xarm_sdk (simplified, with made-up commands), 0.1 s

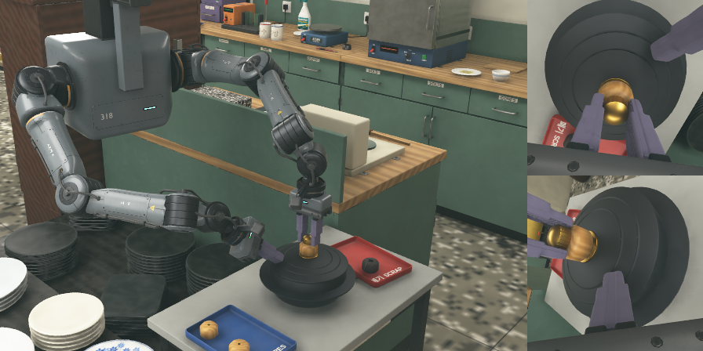R 635 98 125, 28 72 -63, 50 -67 -55, 0. L 664 177 166, 0 1 -100, -97 -25 0, 28. Base. Camera 1699 -789 921, -72 57 -39, 62 79 1
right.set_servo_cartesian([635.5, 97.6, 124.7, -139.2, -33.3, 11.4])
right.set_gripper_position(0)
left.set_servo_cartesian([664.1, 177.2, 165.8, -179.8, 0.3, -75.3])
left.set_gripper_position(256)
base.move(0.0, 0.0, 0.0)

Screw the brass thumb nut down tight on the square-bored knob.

right.set_servo_cartesian([634.6, 97.2, 116.8, -140.0, -32.9, 11.6])
right.set_gripper_position(11)
left.set_servo_cartesian([663.6, 178.0, 165.8, -180.5, 0.3, -101.7])
left.set_gripper_position(1)
base.move(0.0, 0.1, 0.0)
